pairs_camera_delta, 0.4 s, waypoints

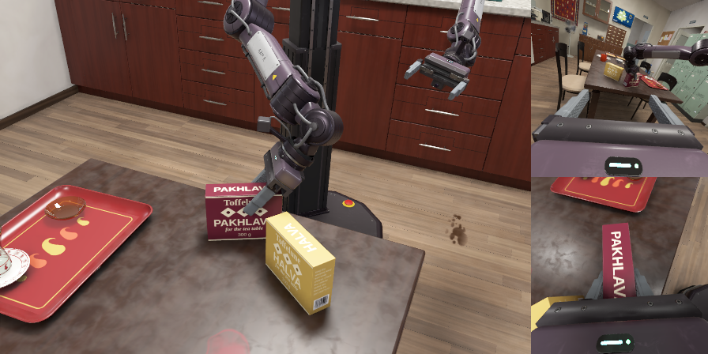R -31 48 1004, -65 67 36, -7 -53 85, 45. L 410 -231 1248, -60 47 -64, -79 -49 37, 110. Camera 1401, 1 -85 -53

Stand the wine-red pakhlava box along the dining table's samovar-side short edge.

R: position x=+0 y=-7 z=-5 rotation rx=+0.0 ry=+0.0 rz=+0.0 grip=-7 | L: position x=+0 y=+0 z=+0
